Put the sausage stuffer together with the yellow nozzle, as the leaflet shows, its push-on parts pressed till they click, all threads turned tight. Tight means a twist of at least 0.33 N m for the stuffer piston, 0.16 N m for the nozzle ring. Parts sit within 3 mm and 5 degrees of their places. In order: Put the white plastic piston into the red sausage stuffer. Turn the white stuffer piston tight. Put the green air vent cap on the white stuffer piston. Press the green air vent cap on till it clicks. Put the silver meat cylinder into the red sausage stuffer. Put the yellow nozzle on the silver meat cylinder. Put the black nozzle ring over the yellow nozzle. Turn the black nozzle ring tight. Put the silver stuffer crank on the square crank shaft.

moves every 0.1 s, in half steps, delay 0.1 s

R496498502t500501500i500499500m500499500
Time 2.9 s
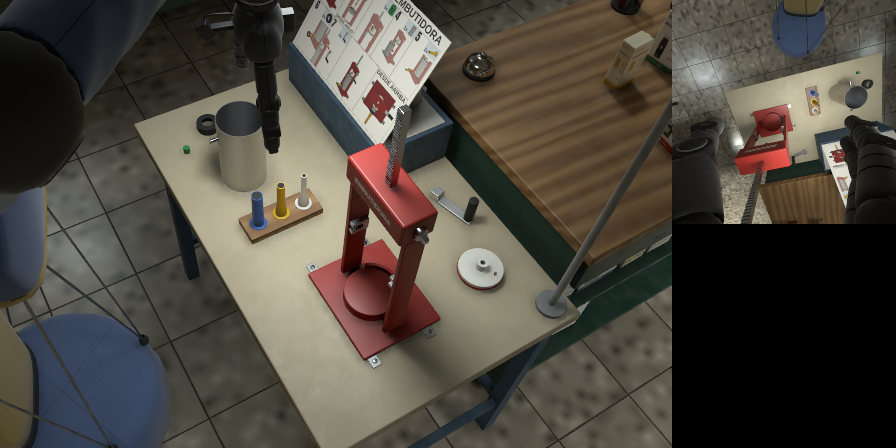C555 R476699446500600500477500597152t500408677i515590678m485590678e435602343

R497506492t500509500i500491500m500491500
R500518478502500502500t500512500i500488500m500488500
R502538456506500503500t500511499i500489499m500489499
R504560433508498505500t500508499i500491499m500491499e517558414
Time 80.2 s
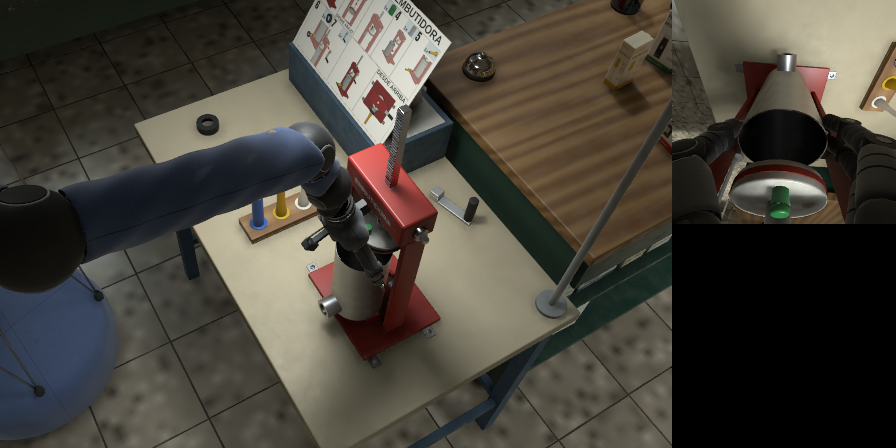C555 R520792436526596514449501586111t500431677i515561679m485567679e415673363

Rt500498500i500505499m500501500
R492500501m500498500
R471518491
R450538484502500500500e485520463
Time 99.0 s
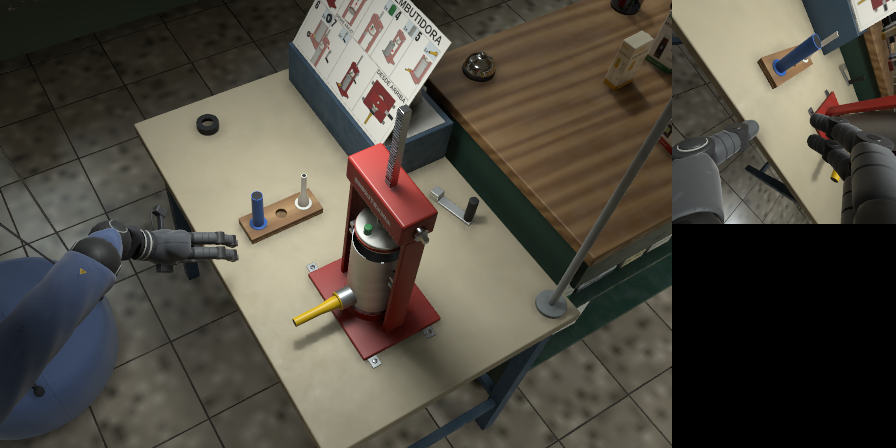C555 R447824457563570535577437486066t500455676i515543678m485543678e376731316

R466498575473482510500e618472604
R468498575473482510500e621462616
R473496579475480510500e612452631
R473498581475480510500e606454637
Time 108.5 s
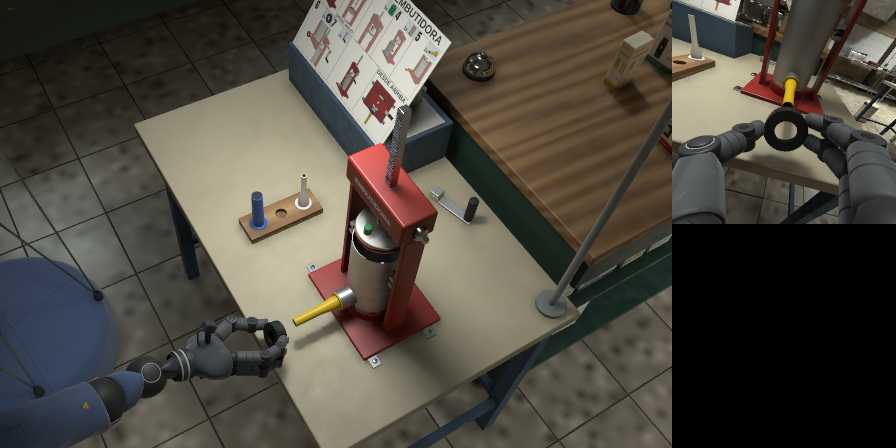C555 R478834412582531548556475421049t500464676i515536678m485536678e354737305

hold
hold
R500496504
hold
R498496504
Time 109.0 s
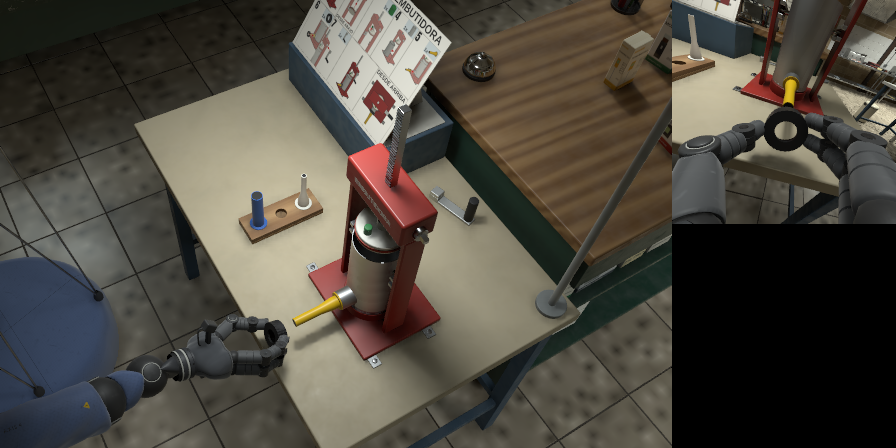C555 R478834412582531548556475421049t500464676i515536678m485536678e354738306

hold
R498496502
hold
R502496504507500489500
R507496507519500468500
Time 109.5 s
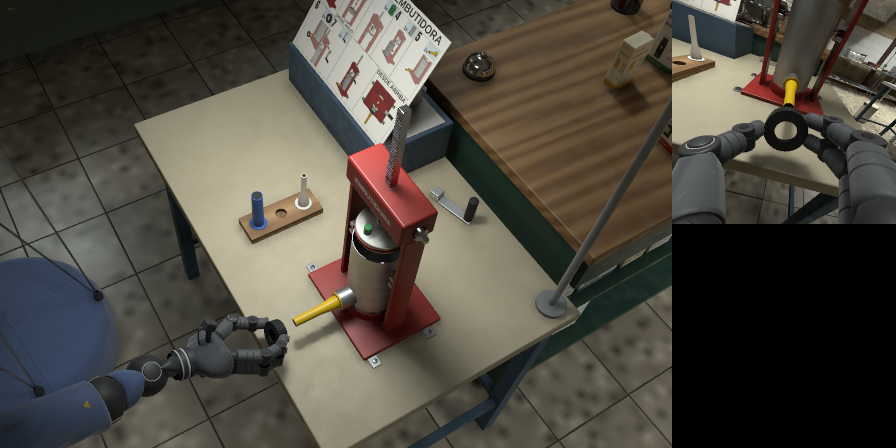C555 R478834413582531548556475421049t500464676i515536678m485536678e354738306

R511498511523500462500
R515500515519500466500
R526496522512500475500e540556541
R535498529501500484500
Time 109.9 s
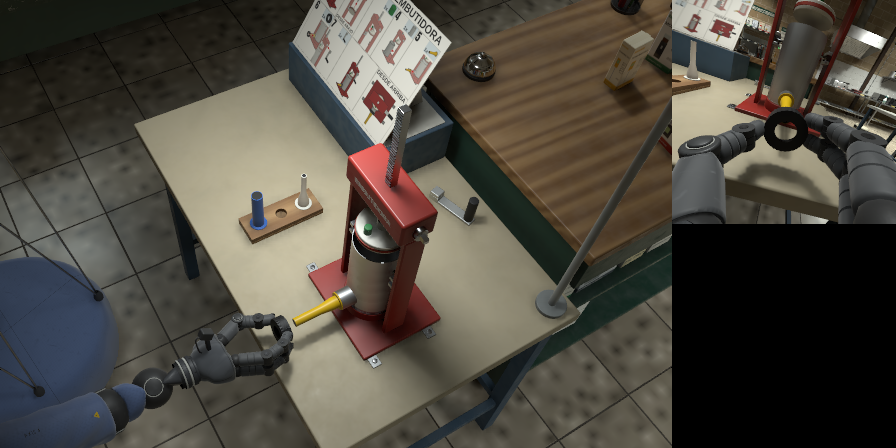C555 R482833414586505551550473418049t500464676i515536678m485536678e359751312

R547496536485502485500
R556496539468502479500
R562496543457502472500e556508541
R564498541453502470500e560504545
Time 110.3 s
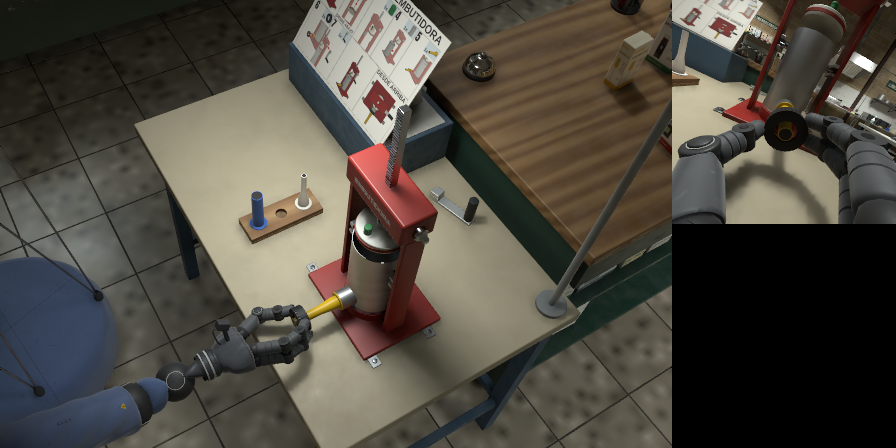C555 R492833421586499551546457422049t500464676i515536678m485536678e369757319

R547498534464500479500
R520496516483500491500
hold
hold
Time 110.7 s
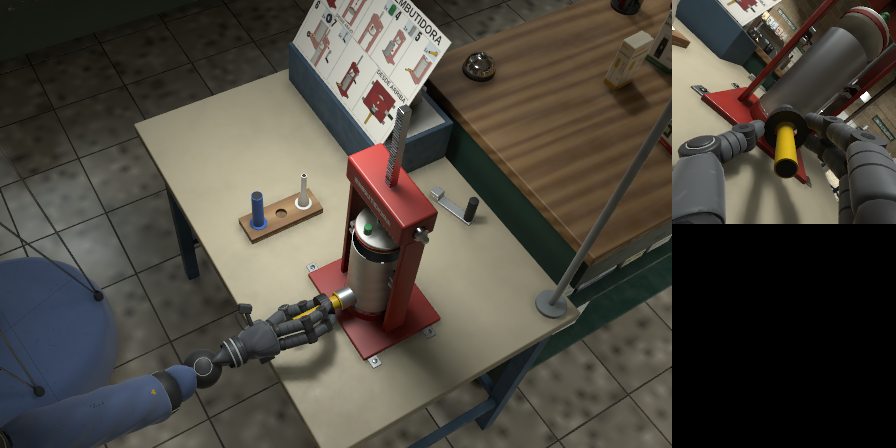C555 R503833427586499551537433436049t500464676i515536678m485536678e378757325

hold
hold
R507500507
R515500513
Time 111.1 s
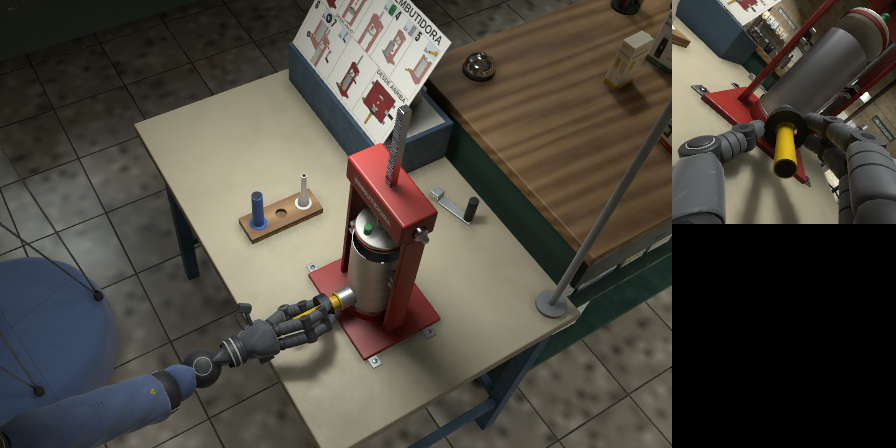C555 R503833427586500551537433436049t500464676i515536678m485536678e378757325

R520500516
R519498514500502502500
R517496515509502507500
R515494513521500514500e509508511
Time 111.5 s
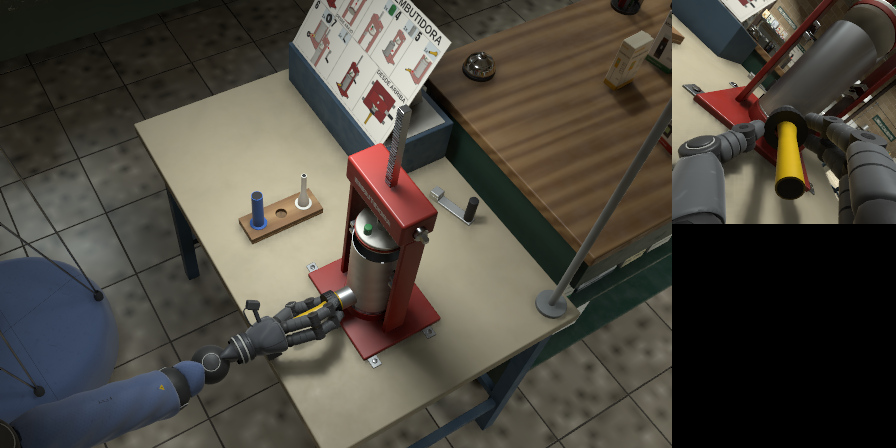C555 R507834430586500550538433436049t500464676i515536678m485536678e380758328

R507496507545500528500e498512504
R502498504566500542500e486520497
R502498504577500549500
R502498502574500546500e484520497
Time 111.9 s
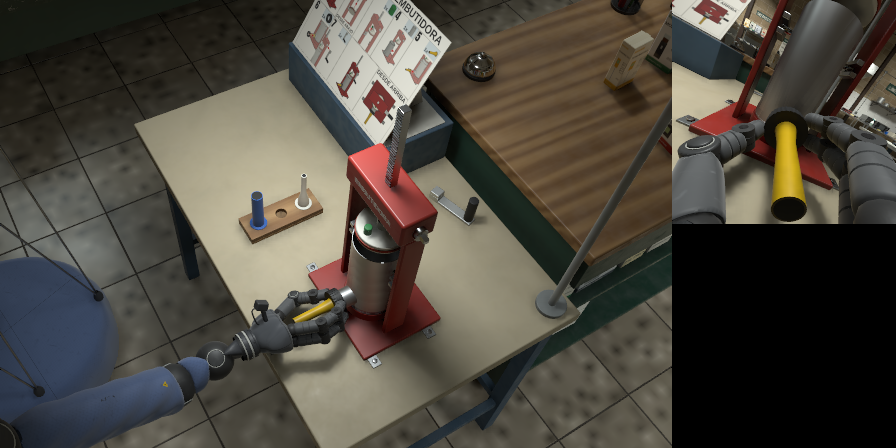C555 R509834431587500550547467418049t500464676i515536678m485536678e379761328

R502498504545500528500
R502498504515500511500
hold
hold
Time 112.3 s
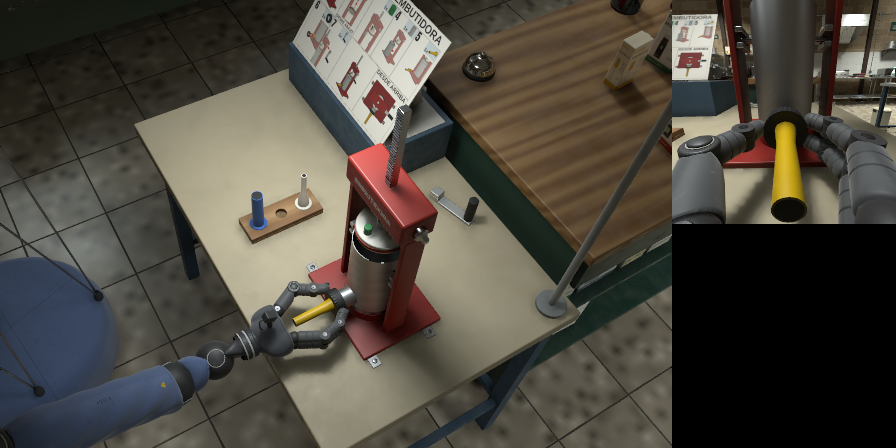C555 R509833431587500550550508414049t500464676i515536678m485536678e377763328

Rt500510498i500491498m500492499
Rt500503500i500497500m500497500
Rt500499500i500501500m500501500
Rt500498500i500502500m500502500
Rt500497500i500504500m500504500
Rt500497500i500504500m500505500
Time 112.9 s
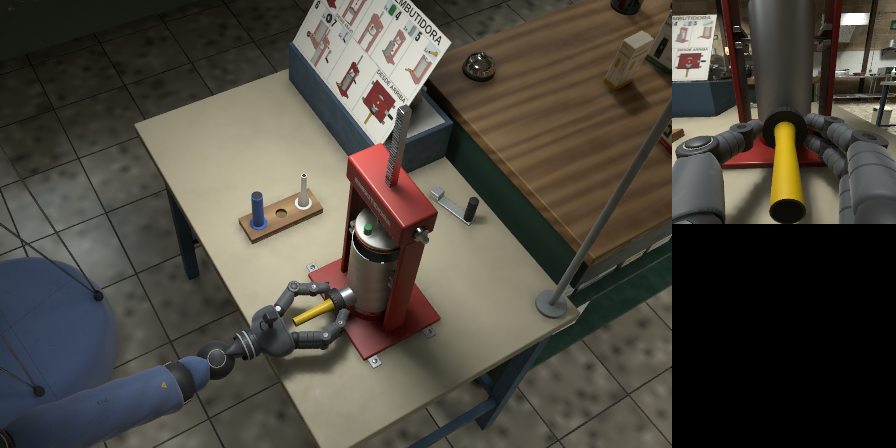C555 R509833431587500550550508414054t500461677i515537678m485537678e377763328

Rt500495500i500505500
Rm500503500
hold
Ri500501500
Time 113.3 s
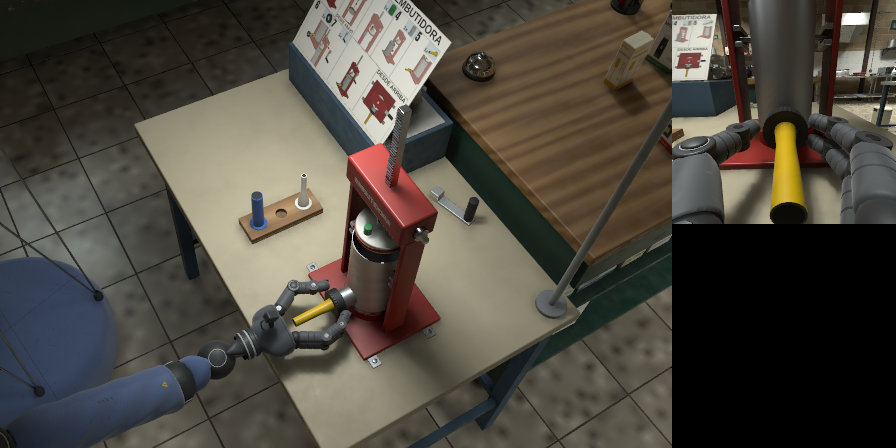C555 R509833431587500550550508414063t500456677i515542678m485542678e377763328

R498498502
hold
R496498496494498497500
R485506469463498485500
R479514448436498476500e487458471
R499508468454498482500e503468488
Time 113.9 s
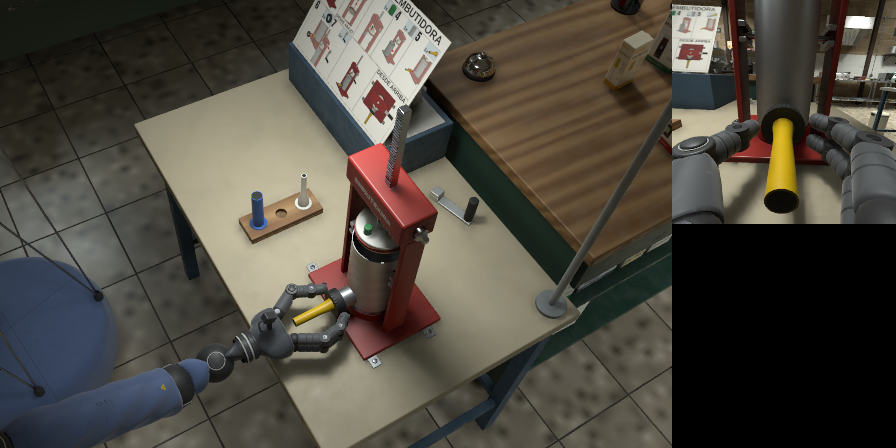C555 R508835428586503550550495414064t500456677i515542678m485542678e376761326

R522496502
R516470523498500500500
R502440520
R512420501e496460482
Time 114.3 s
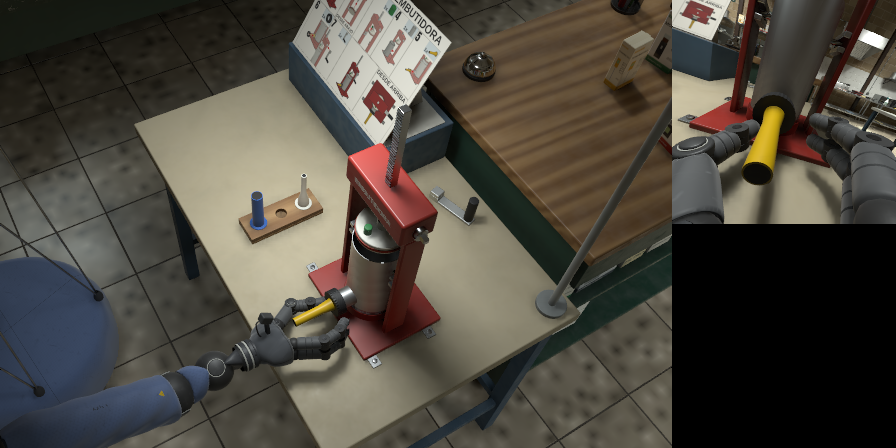C555 R509835425586507550551473418065t500455676i515542678m485542678e376756324

R528424473e494458480
R544460448t500506500e497474488
R545494436t500507500
R515506444t500508500
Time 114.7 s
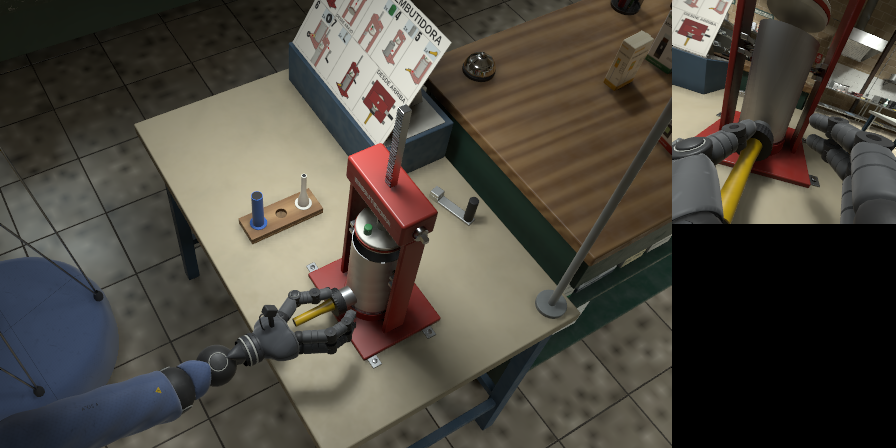C555 R512821420585507551551474418069t500451676i515542678m485542678e375747319

R474500476t500505500
R444492529t500500501
R438506572t500498500e505518510
R465554561e525542532
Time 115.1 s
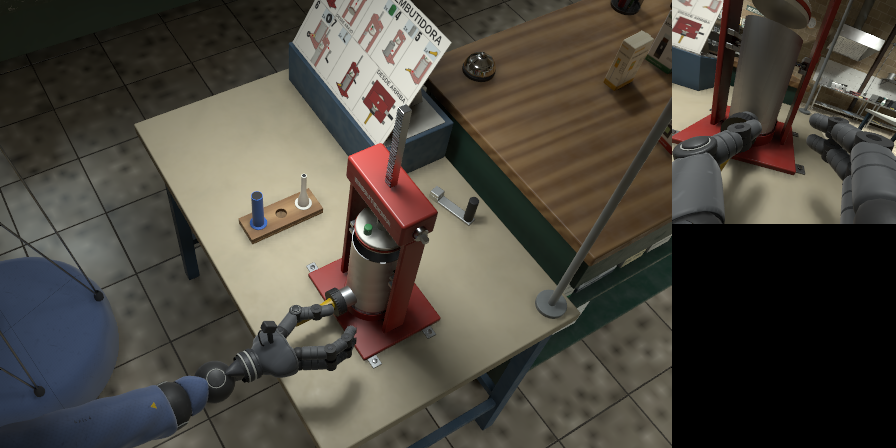C555 R509822415586507550550474418061t500459677i515543678m485542678e370747317

R500590526e530560544
R523566512t500499500
R531514515
R516468521
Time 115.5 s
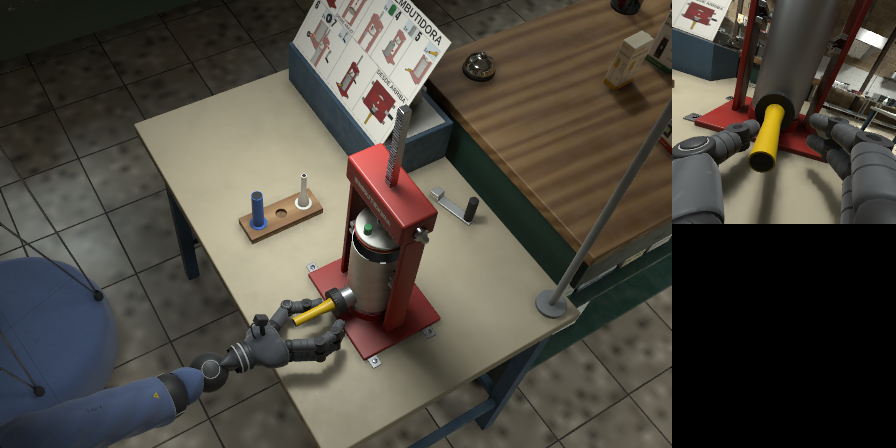C555 R508836424586507550550474418064t500456677i515542678m485542678e376757324

R500436520
R510420501e496460482
R528428471t500503500e496454480
R544462448t500505500
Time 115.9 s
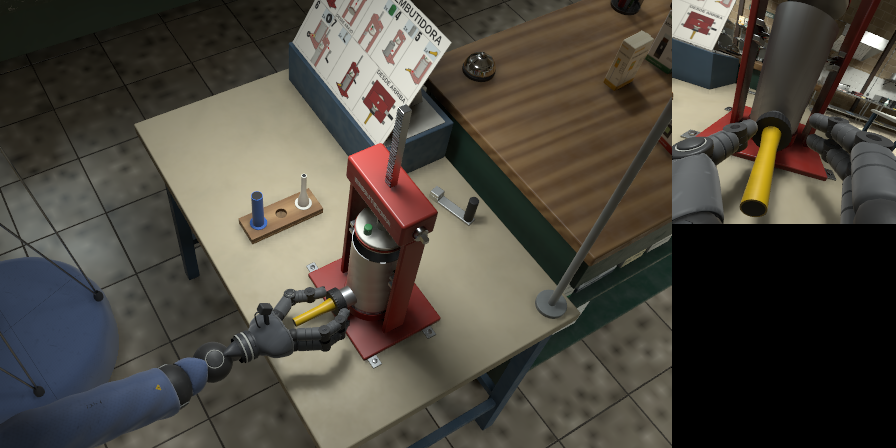C555 R509827426586507551551474418068t500452676i515542678m485542678e375752322

R545494436
R517506442t500508500
R474502474
R444492529498502498500t500501500e485498489
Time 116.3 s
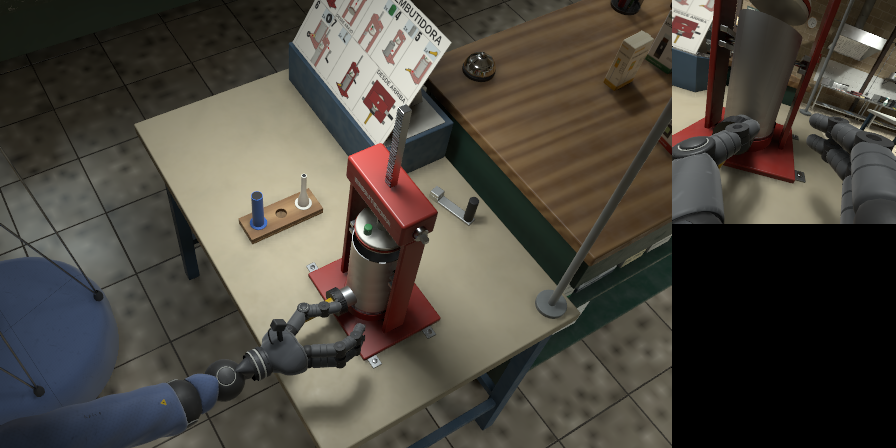C555 R515823414586507551551475418063t500457676i515542678m485542678e373748319

R436506570t500498500e507514509
R465552559e521544530
R500590526e526564542
R525566514e528548540
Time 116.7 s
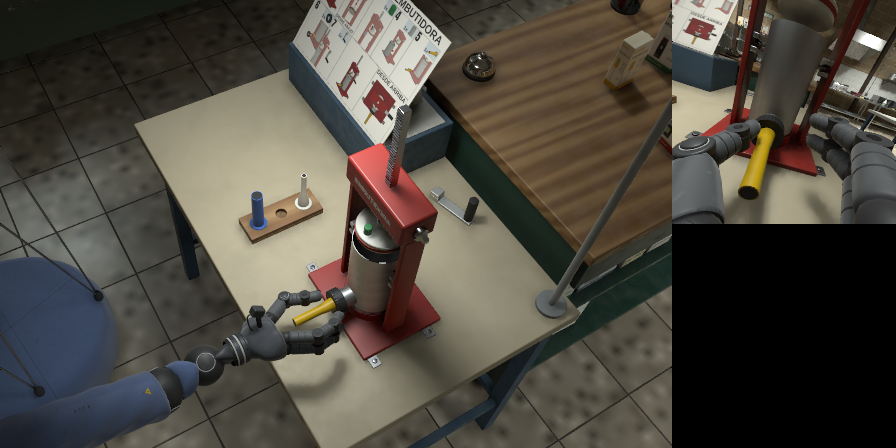C555 R505828423586508550550473418063t500457676i515543678m485542678e373751320

R532516517e525520528
R514466519e512490505
R498436518e499474488
R512422501e496462482
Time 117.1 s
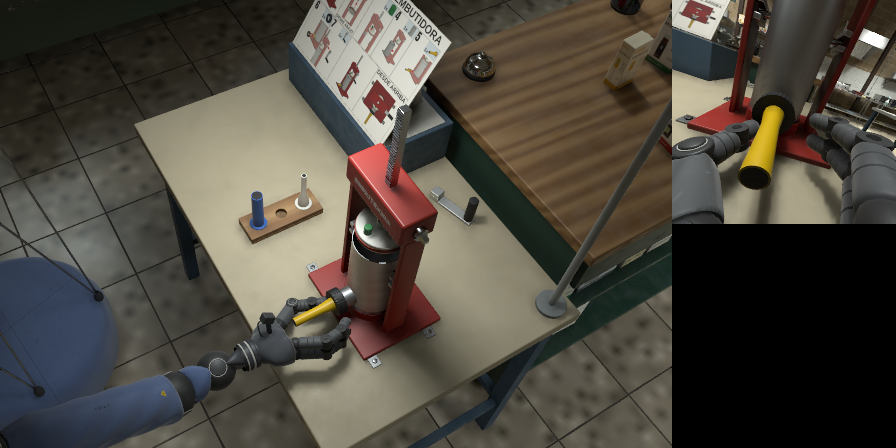C555 R509835425586507551551473418065t500455676i515543678m485542678e377756324

R528426471t500503501
R543460446
R545494436t500506500
R515506444t500507500e489496491
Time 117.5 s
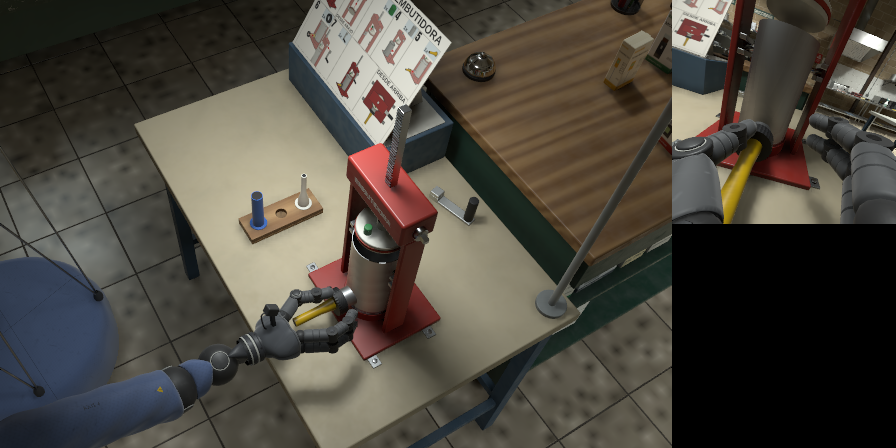C555 R513821421585507552552474418068t500452677i515543678m485542678e375748320

R474500476e480492484
R446492529t500501500e483504489
R436508570t500498500e501522508
R463552557e519544528
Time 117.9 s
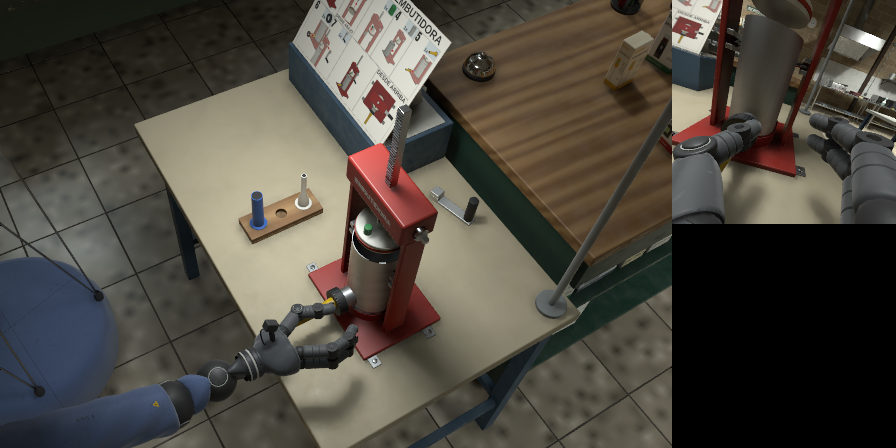C555 R510822416586507551551474418062t500458677i515543678m485542678e371747317

R500590524e528562544
R525568514e530548542
R532516517
R516466521
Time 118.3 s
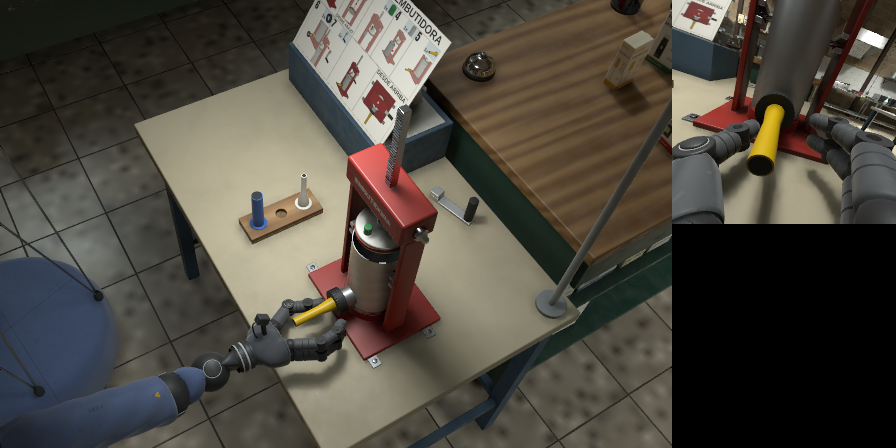C555 R508836424586507550550474418064t500456677i515543678m485542678e377757324

R500436518
R510420501e496462482
R528426473e496458480
R543462446t500505500e495474486
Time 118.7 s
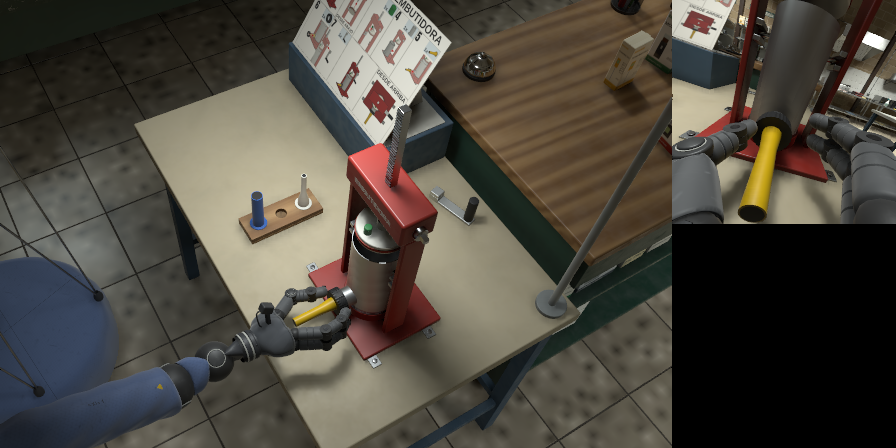C555 R510827426586507551551473418068t500452676i515543678m485542678e376752322

R544496434t500506500e498494496
R515506442t500507500
R472500476
R442494529t500500501
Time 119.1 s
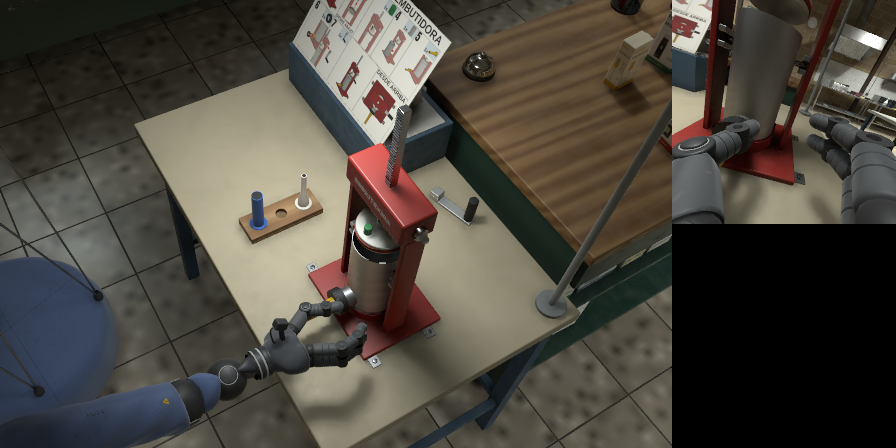C555 R516823414586507551551474418063t500457677i515543678m485542678e374747319

R438506570t500498500e503518508
R465552559e523542530
R496590524e526562542
R506566503e517546531
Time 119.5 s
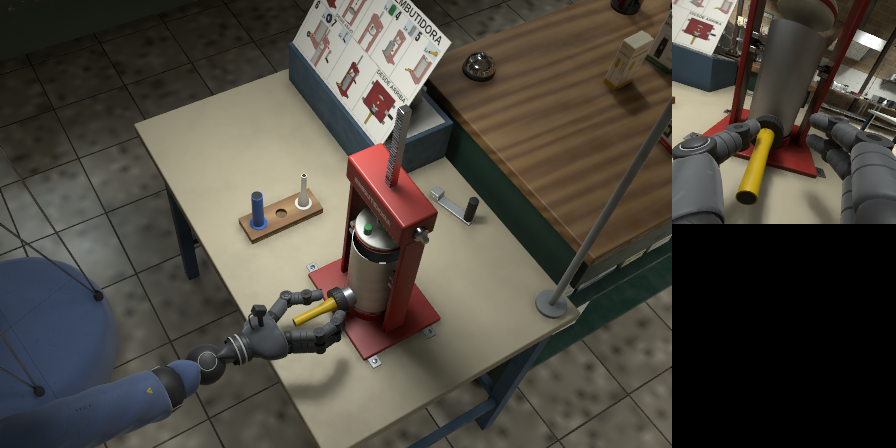C555 R506827424586508550550474418063t500457677i515543678m485542678e374751320

R500520502
hold
R496496502
hold
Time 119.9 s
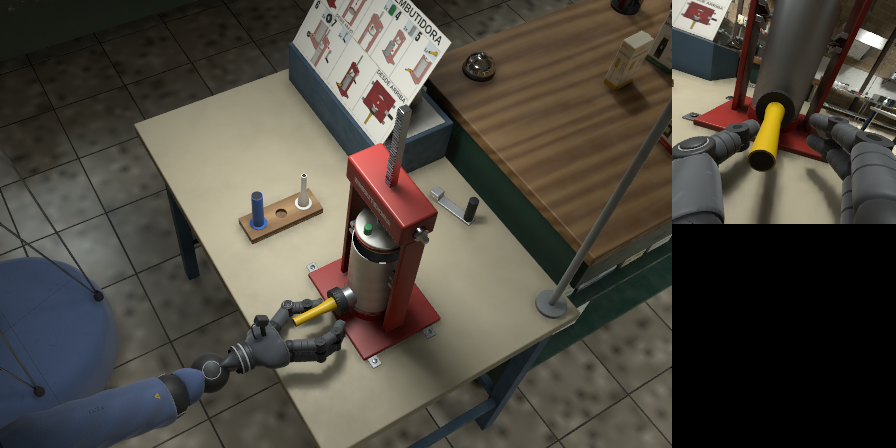C555 R507836424586507550550474418064t500456677i515543678m485542678e376756323

hold
R519496508
R531492515
R518468523
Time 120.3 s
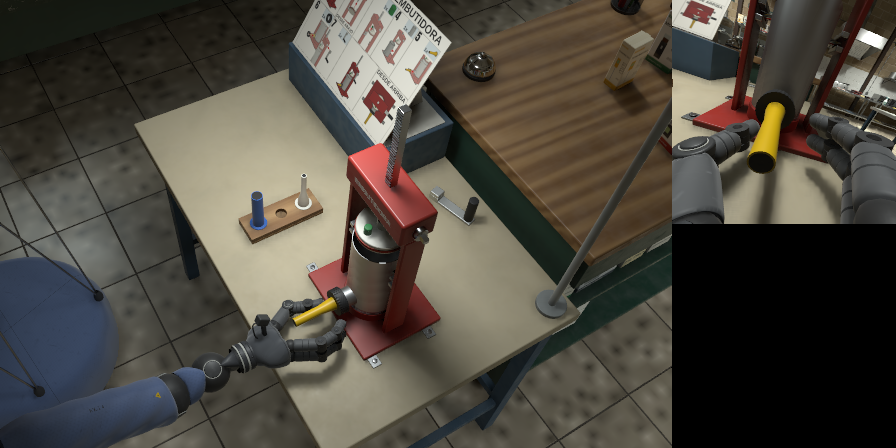C555 R508836424586507550550474418064t500456677i515543678m485542678e377757324

R500438518e499474488
R510420499e498458482
R528426473e494460480
R543460446t500504500e495478488
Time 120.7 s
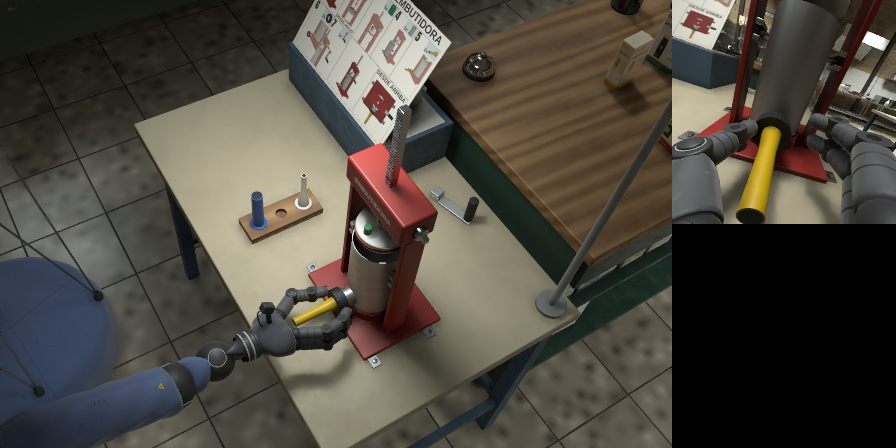C555 R510827426586508551551473418068t500452676i515543678m485542678e376751322

R545494436t500506500e498494496
R515506444e489496491
R472500474t500504501
R442494527t500500501
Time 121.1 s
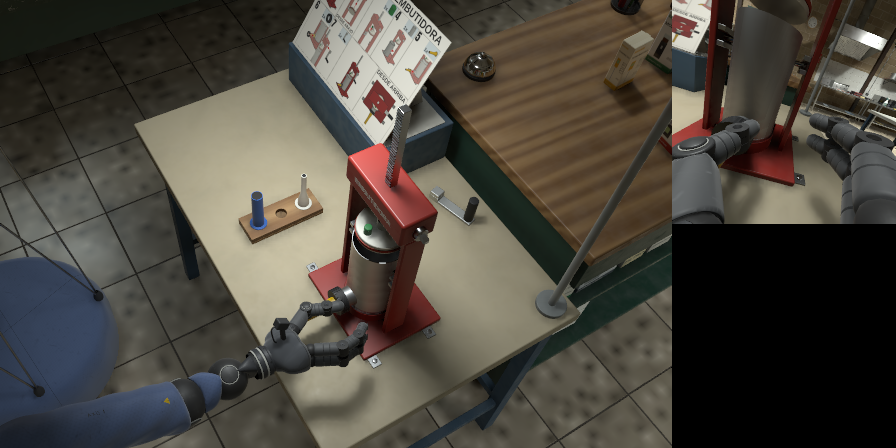C555 R516823414586507551551474418063t500457676i515543678m485542678e375747319

R438508570t500498500
R465552559e521544530
R498590526e530558544
R525566514e530548542
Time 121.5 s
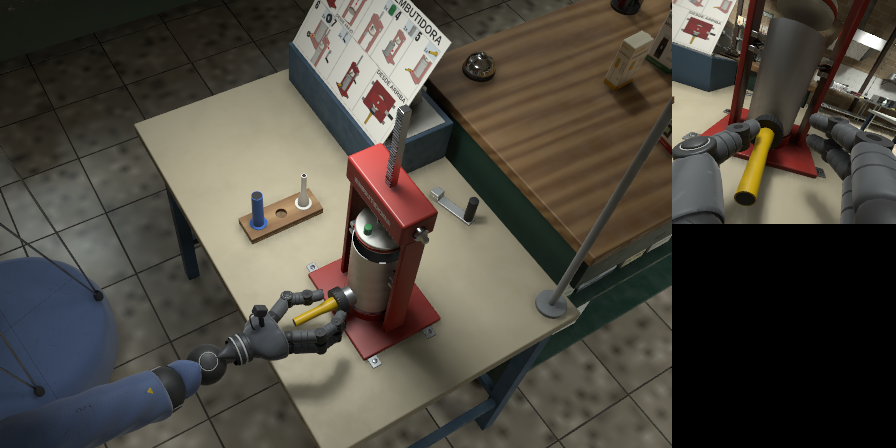C555 R506827423586508550550474418064t500456677i515543678m485542678e374751320

R532516517e525520528
R514466521e512490505
R500436518e501472488
R512420501e494462480
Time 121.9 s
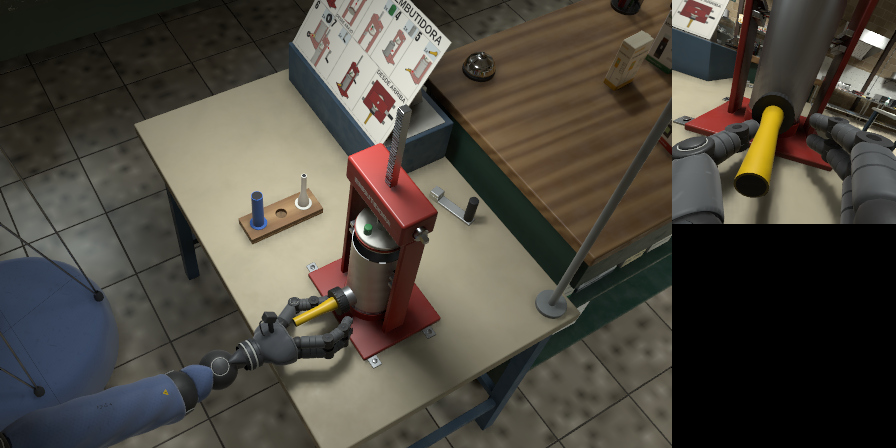C555 R510835426586507551551473418065t500455676i515543678m485542678e378756325

R526426476e492462481
R529456467t500504500
R522486474t500505500
R492494477t500505500
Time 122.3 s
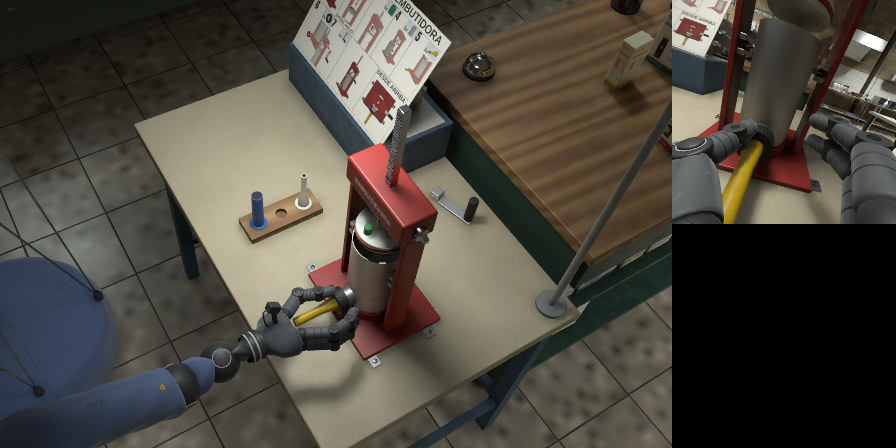C555 R513821423586507551551474418067t500453676i515543678m485542678e376748321

R470494479
R458502504
R461514534496500496500t500499500e503516508
R471538541480498480500e520534526
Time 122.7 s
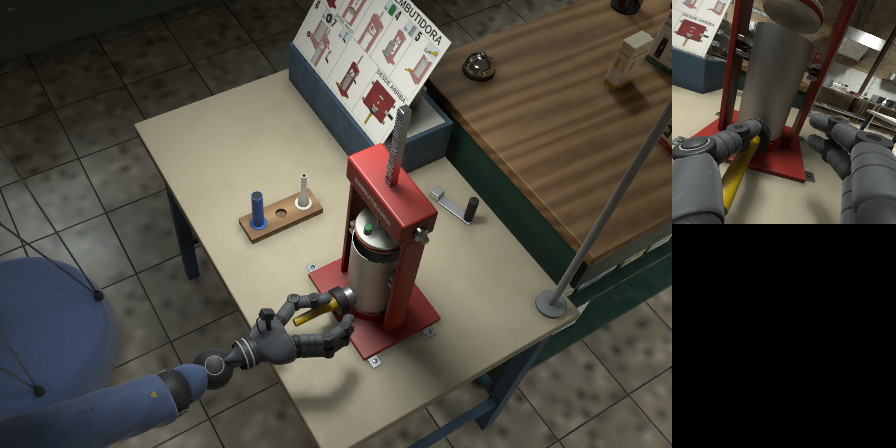C555 R509822420586507550550474418062t500458676i515543678m485542678e372748318

R483556532465498465500e530550540
R496550524463498465500
R512530523469500471500
R522514526476500478500
